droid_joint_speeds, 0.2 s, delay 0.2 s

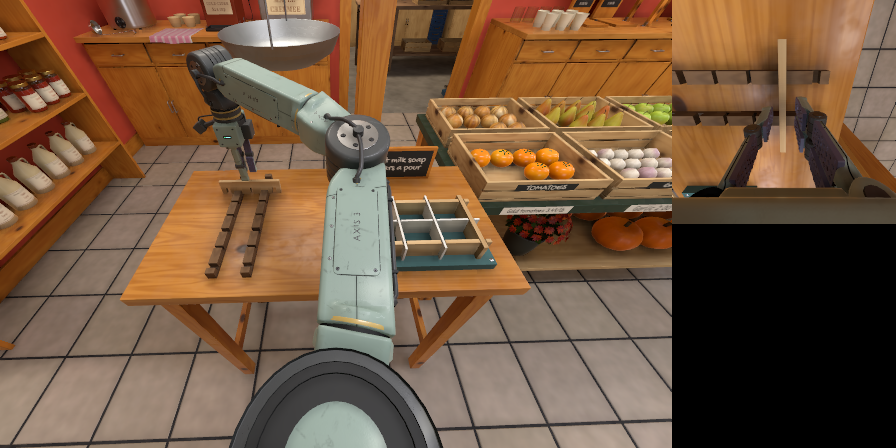R joints 11 104 -87 66 -78 98 -35, 800 246 86, 0 0 -100, 100 2 0, 28. Torso joints 618. Base. Head 0 48. Camera 235 0 496, 67 0 -74, 0 -100 0

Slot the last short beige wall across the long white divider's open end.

[0.03, -0.05, -0.02, 0.07, -0.02, -0.05, 0.03, 0.77, 0.000, 0.000, 0.000, 0.00, 0.00, 0.00]
